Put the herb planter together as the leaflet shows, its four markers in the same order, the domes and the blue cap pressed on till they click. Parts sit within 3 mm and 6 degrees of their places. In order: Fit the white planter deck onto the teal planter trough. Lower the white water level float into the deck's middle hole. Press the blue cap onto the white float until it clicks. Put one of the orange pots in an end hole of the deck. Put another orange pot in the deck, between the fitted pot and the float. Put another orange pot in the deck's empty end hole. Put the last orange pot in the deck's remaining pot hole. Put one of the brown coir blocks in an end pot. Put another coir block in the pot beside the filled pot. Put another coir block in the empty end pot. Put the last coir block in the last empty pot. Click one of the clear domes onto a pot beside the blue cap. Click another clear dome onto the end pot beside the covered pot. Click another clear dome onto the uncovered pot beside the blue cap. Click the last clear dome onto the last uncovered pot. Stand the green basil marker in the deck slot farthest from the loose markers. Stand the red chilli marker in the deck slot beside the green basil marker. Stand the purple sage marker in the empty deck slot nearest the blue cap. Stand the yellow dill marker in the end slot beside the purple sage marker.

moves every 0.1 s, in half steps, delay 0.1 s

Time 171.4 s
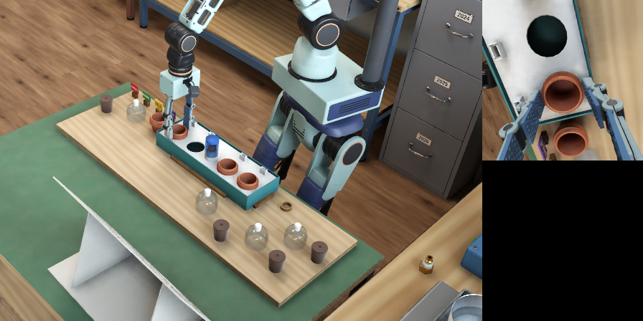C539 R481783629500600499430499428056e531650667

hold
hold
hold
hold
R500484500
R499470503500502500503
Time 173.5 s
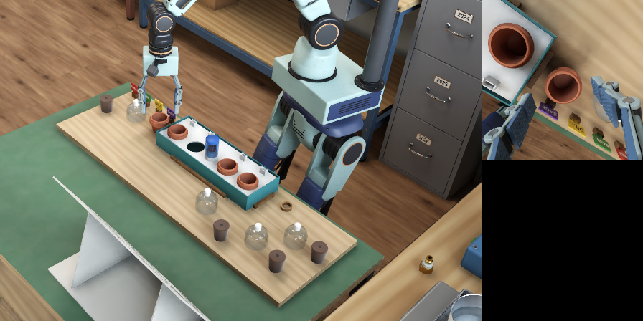C539 R467779647500600499401500490080e529651671

R500518500e494506490
R500532500500500500490
R500532500
R500524500
R500512500
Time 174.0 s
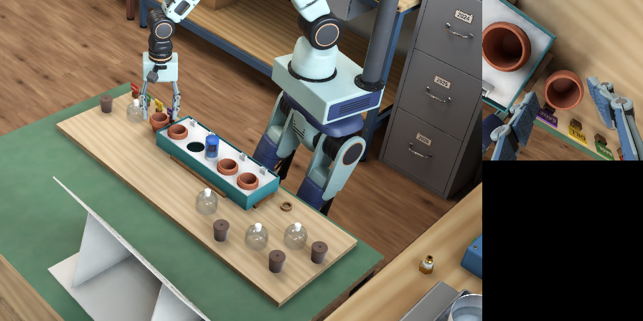C539 R467785647500600499401500490070e525653669

R500504500
hold
R500500500500500500472
hold
hold
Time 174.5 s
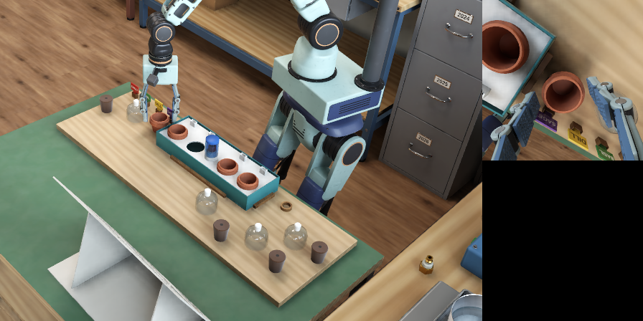C539 R467787647500600499401500490061e525654669

hold
hold
hold
hold
hold
R500484500
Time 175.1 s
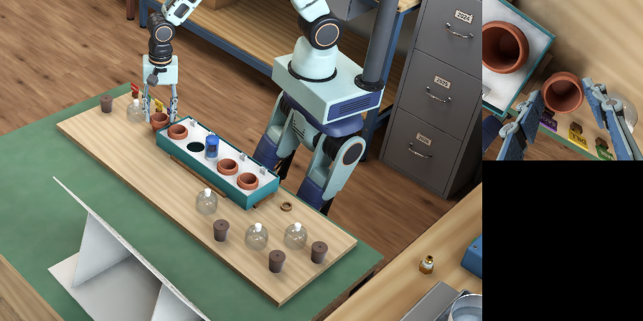C539 R467786647500600499401500490056e525654669

R502466499500498500500
R508446493500490500500
R516438485500480500500
R524440473500474500500
R534448462500468500500
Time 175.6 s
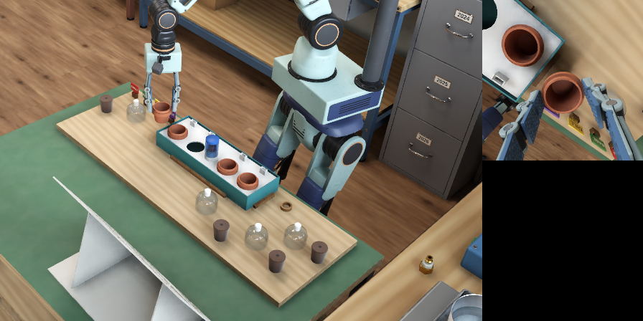C539 R470773644500600499403499477056e534647671

R541460453502466499500
R547472446501466497500
R550484443499466498500
R551494445499466498500
R550504443500466500500
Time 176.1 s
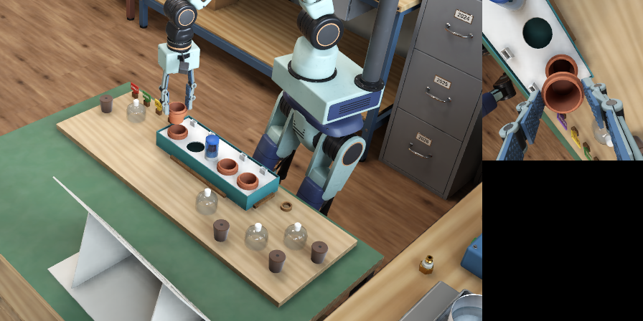C539 R483766629500600499415500447056e542644670

R549512446500466500500
R546520449499472498500
R538524456497480499500
R527526470499488498500
R515522483500494500500
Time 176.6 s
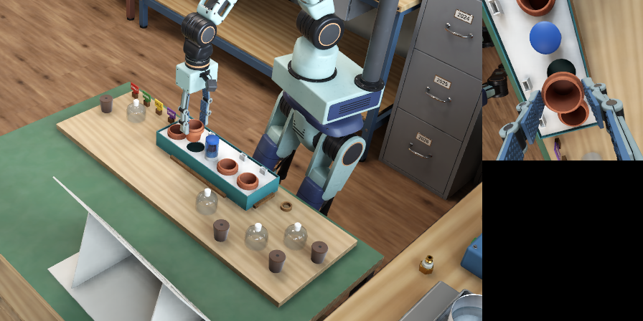C539 R494771617501600500430500429056e542645665

R506514493
R502504499
hold
hold
R500510500
R499520498497500499500
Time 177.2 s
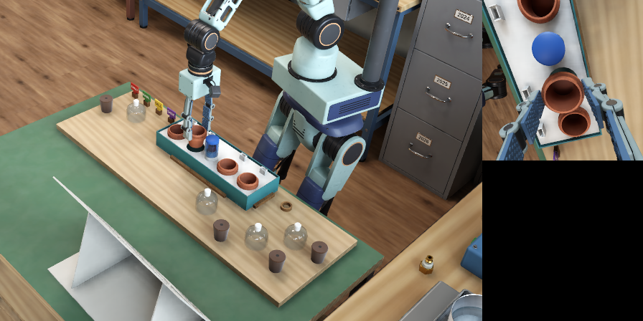C539 R495773616501600499430500428056e541645664

R500530500
R502534499
R502532499
R500524500
R501516502
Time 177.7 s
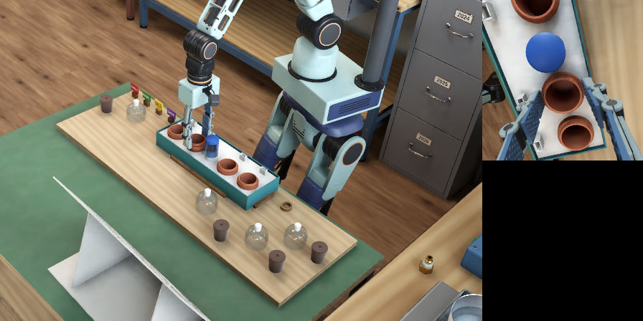C539 R495781616501600498430500428056e537648662

R500510500
hold
hold
R500502500500500500510
R500502500500500500509
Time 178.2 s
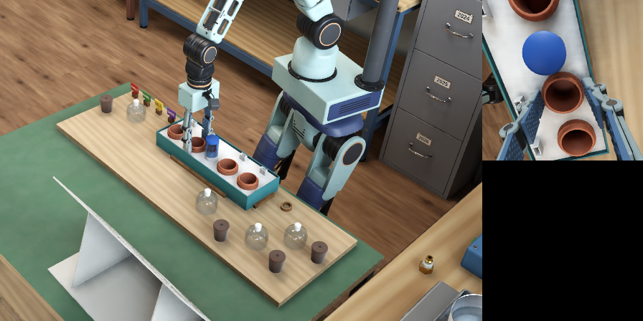C539 R495783616501600499430500428056e536649661

hold
hold
R499500498
hold
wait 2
R500482500
